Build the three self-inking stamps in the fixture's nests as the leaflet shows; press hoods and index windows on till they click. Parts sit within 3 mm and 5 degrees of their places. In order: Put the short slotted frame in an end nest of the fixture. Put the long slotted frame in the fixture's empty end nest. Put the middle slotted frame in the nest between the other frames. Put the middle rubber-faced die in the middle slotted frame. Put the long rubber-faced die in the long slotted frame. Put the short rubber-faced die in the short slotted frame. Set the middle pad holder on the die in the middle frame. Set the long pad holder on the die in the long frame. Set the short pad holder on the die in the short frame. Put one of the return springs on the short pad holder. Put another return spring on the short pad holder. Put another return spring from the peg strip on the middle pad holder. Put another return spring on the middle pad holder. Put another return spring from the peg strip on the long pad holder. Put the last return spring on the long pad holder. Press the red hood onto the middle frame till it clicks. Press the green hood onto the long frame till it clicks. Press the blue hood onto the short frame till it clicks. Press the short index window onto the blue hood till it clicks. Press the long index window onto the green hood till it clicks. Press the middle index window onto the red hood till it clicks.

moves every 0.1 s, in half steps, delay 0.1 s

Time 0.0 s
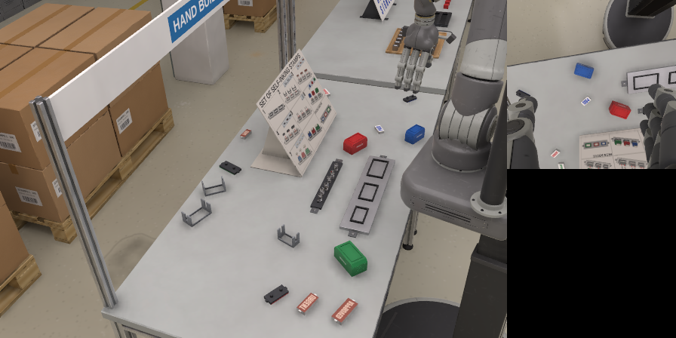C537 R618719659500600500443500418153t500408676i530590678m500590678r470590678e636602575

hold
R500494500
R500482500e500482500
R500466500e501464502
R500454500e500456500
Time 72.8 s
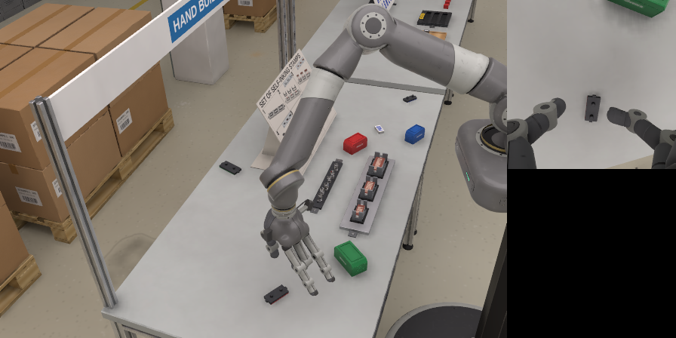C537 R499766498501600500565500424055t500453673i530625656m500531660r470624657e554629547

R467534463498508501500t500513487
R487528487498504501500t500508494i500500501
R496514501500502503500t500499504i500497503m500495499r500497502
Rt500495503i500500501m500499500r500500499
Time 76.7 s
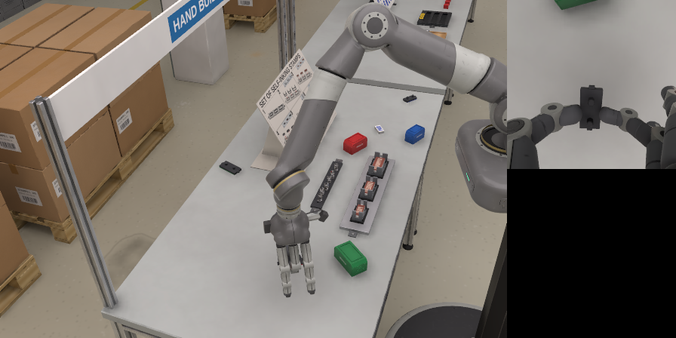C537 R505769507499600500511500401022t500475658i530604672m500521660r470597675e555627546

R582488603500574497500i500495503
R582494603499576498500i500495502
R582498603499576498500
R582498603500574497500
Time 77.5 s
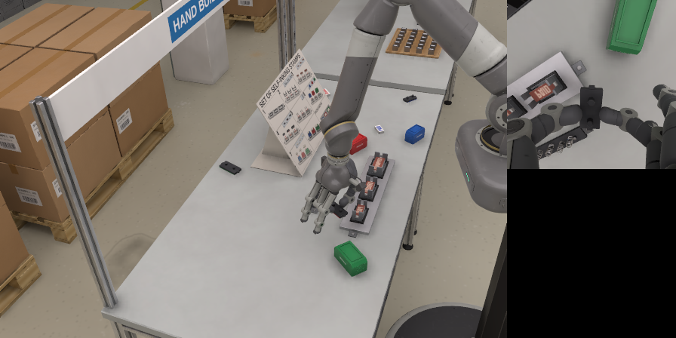C537 R542766553499600500413500451022t500475658i530595676m500520660r470594677e576606560

R581500604500574497500
R581500604499574498500
R579502598500570500500
R573506588502564499500
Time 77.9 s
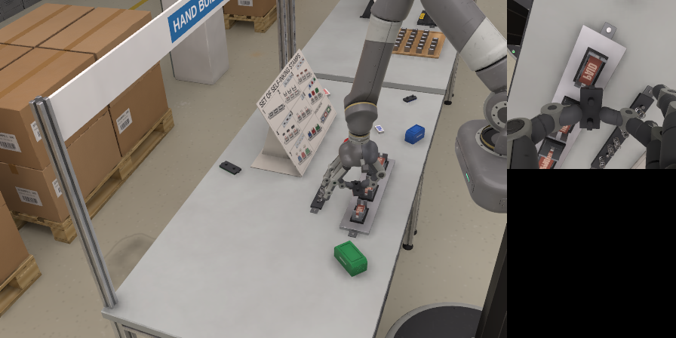C537 R560766576500600499400500506022t500475658i530595676m500520660r470594677e586603570

R552514566502548499500
R529520538502530499500
R511516517502516499500
hold
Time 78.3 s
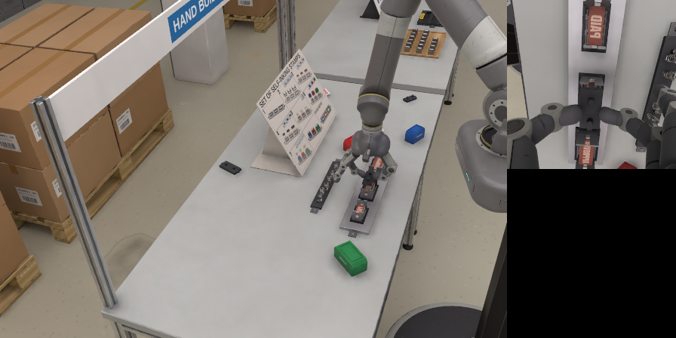C537 R569770589500600500408500538022t500475658i530595676m500520660r470594677e591604578

hold
hold
R500500500
hold
hold
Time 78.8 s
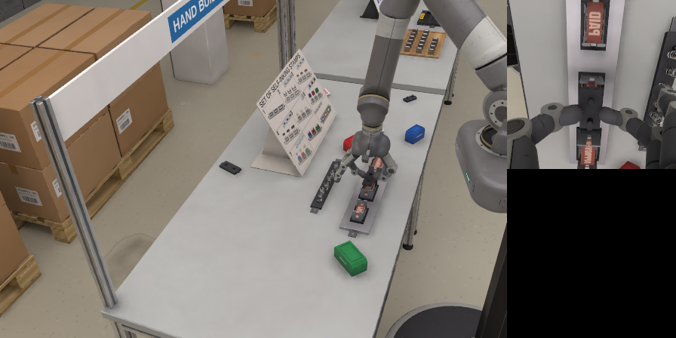C537 R569770589501600500408500539022t500475658i530595676m500520660r470594677e590605578

R500500497
hold
R500500500500502503500
R500500500
R502500499500500500500
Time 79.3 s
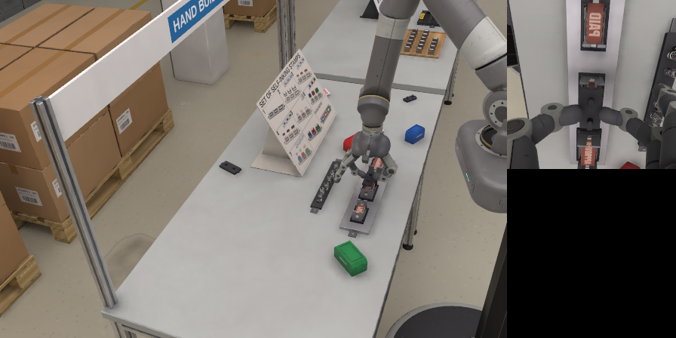C537 R569770589500600500408500539022t500475658i530595676m500520660r470594677e590605578

R500502500
R500508500499500498500
R501514502
R500516503498500501500
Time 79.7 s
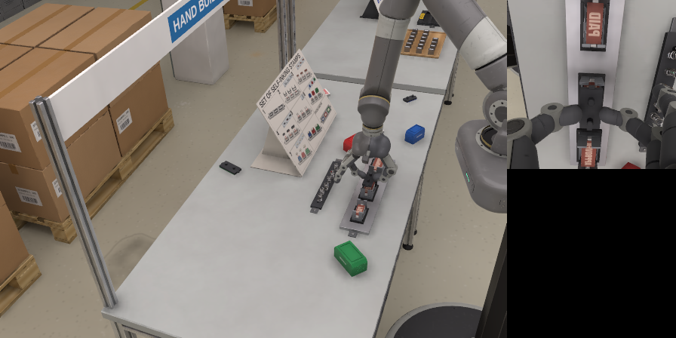C537 R570771588500600500408500540022t500475658i530595676m500520660r470594677e590606579

R500516500
R500518500
R500518500
R500516500
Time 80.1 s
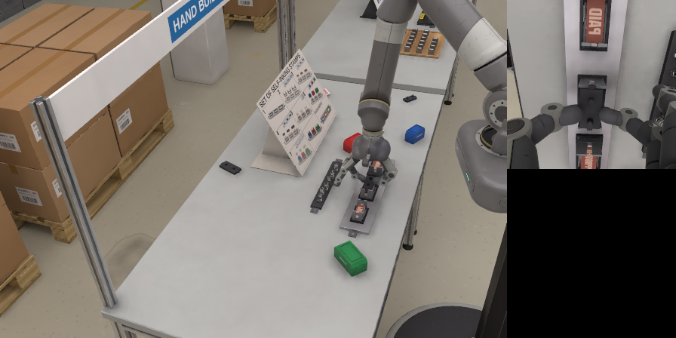C537 R570775589500600499408500540022t500475658i530595676m500520660r470594677e588609581

R500512500
hold
hold
R500500500t500504498m500492496
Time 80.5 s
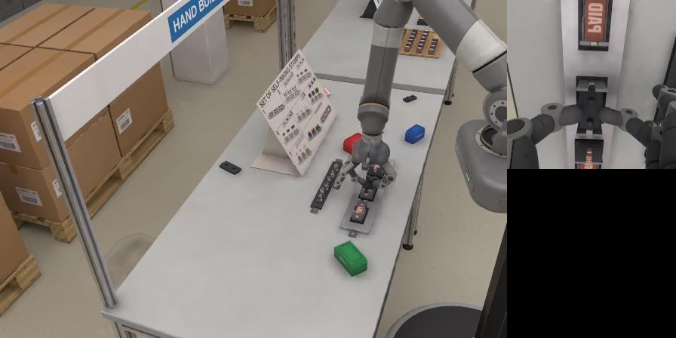C537 R570777589500600499408500540022t500475658i530595676m500520660r470594677e586611581

Rt500502499m500496498
Rt500499500m500501500
Rt500498500m500502500
Rt500496500m500504500
Rt500493500i500508496m500508500r500509496
Rt500495500i500517491r500517491
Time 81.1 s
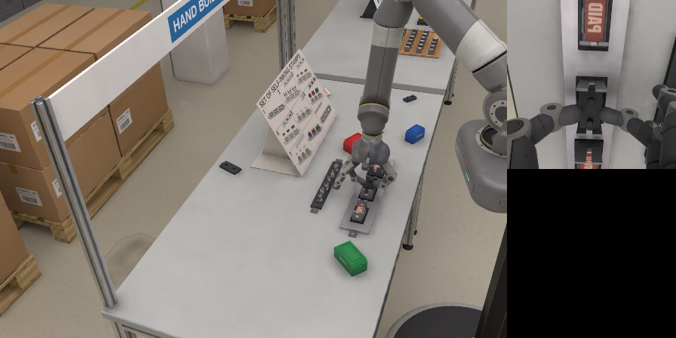C537 R570777589500600499408500540025t500474658i530595676m500522660r470594677e586611581

Ri500517490r500523486
Ri500516489r500519487
Ri500513490r500512491
Ri500512491r500508493
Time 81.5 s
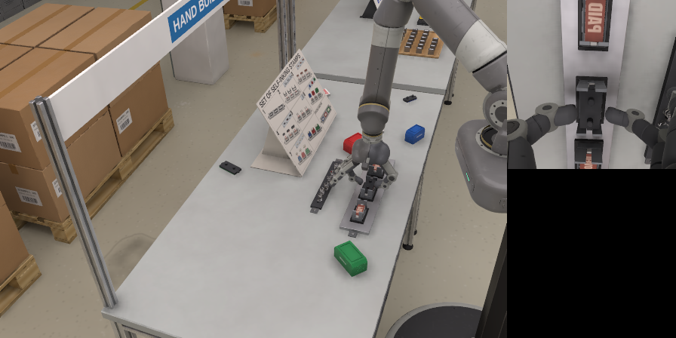C537 R570777589500600499408500540036t500469658i530612667m500529660r470616665e586611581

R500490500t500497500m500503500r500505495
R500476500i500504497
R495454504i500501499m500503500
R488436510502500499500
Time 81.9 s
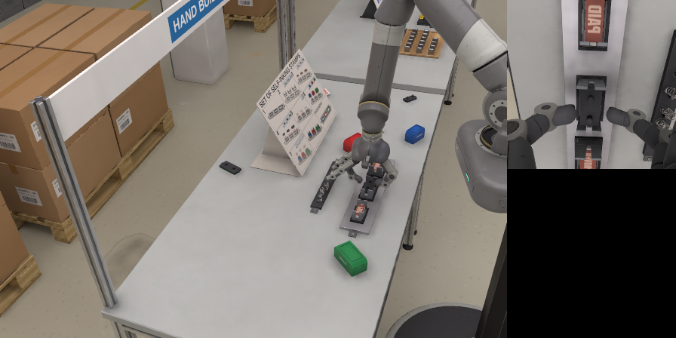C537 R569775589500600499408500539040t500467658i530624658m500531660r470623658e588609581

R481448518
R478476521i500502498r500501500
R483494517
R492500506
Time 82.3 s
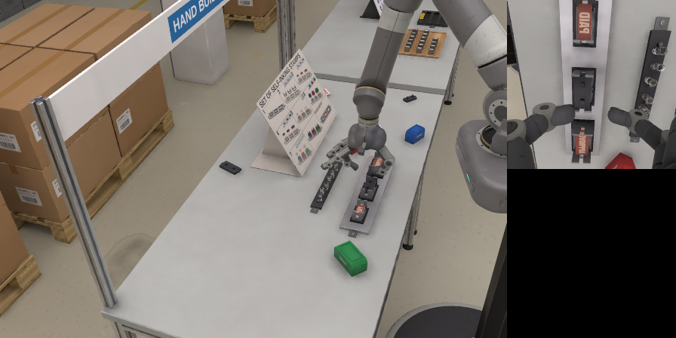C537 R566765592500600500408500539043t500466658i530623659m500532660r470625657e595602578

hold
hold
hold
B505500502
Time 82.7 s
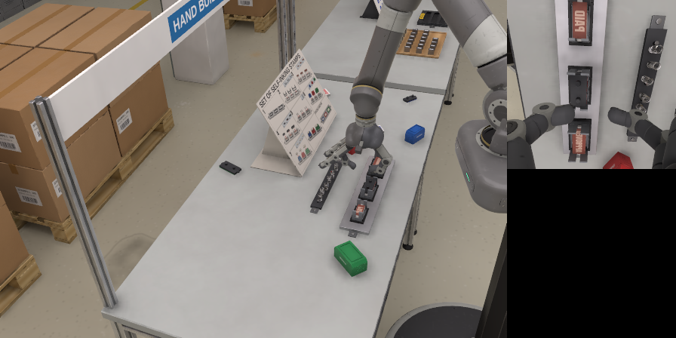C537 R565765593500600500408500539043t500466658i530623659m500532660r470625657e595602579

R500500500 B517500509
B531500517
B544501522
B553501527
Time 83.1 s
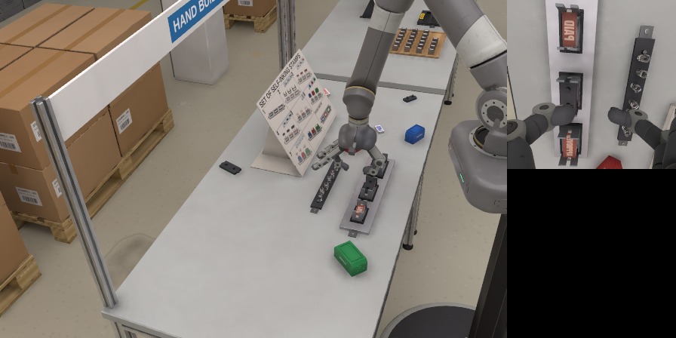C537 R556765591500600500407500537043t500466658i530623659m500532660r470625657e586602578

B557501529
R499500498 B556501530
B551501529
B543501525
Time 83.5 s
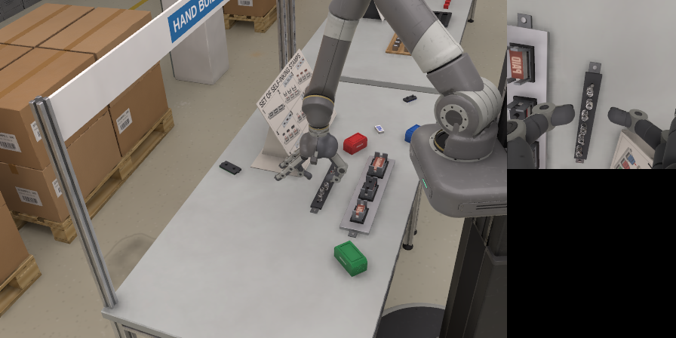C537 R526765583500600500404500528043t500466658i530623659m500532660r470625657e557603572

B531501517
R504498502 B516500508
hold
hold
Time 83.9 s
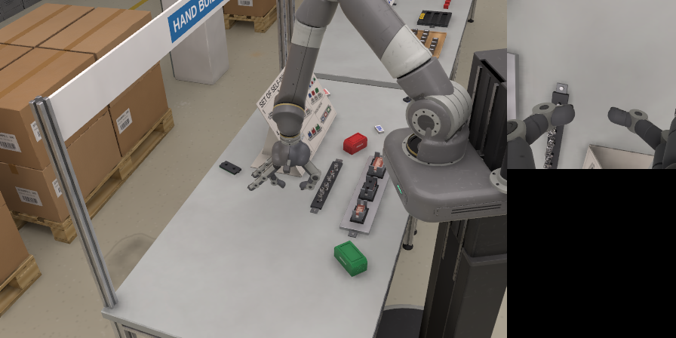C537 R509765576501600500403501523043t500466658i530623659m500532660r470625657e541603568

hold
hold
hold
hold
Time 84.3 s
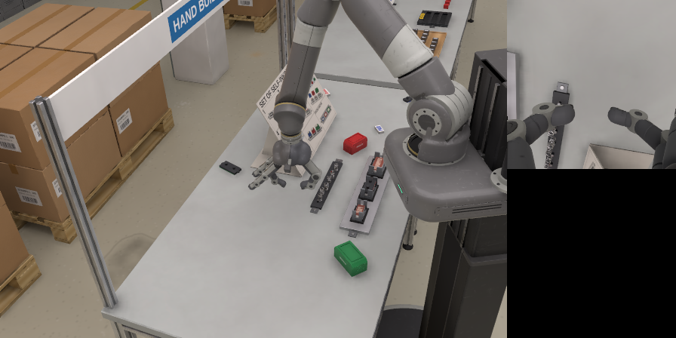C537 R509765576500600500403500523043t500466658i530623659m500532660r470625657e541602568

hold
hold
R490502510500494500500
R479502525500488500500
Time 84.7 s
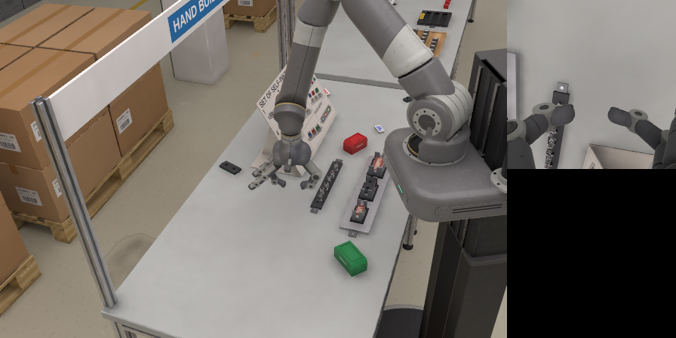C537 R509765576500600500403500523043t500466658i530623659m500532660r470625657e541602568

R460506546500478500500
R443510563500466500500
R430510576500460500500
R425510582500458500500
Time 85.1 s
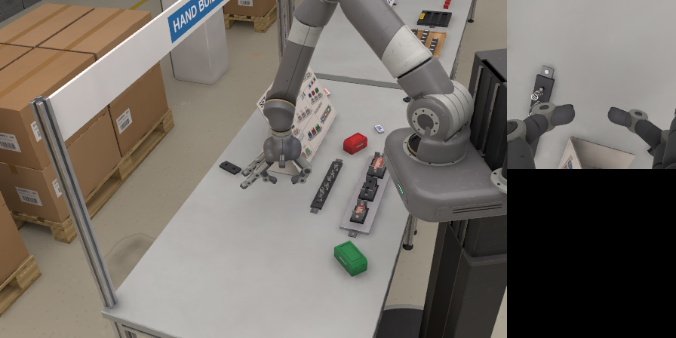C537 R501766586500600500400500506043t500466658i530623659m500532660r470625657e541608575

R424510584500456500500
R423512582501456502500
R424512584500456503500
R424510584500456503500
